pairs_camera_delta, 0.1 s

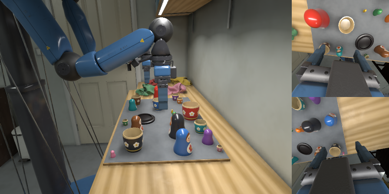R 58 11 587, 6 95 32, -6 32 -94, 94. L 10 -112 1081, 6 95 32, -6 32 -94, 94. Base. Camera 449, -6 -95 -32

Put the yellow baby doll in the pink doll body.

R: position x=-1 y=-2 z=+2 rotation rx=-0.1 ry=+0.0 rz=-0.1 | L: position x=-1 y=+0 z=+2 rotation rx=-0.1 ry=+0.0 rz=-0.1 | base forward=+7 left=-13 turn_left=+1.8
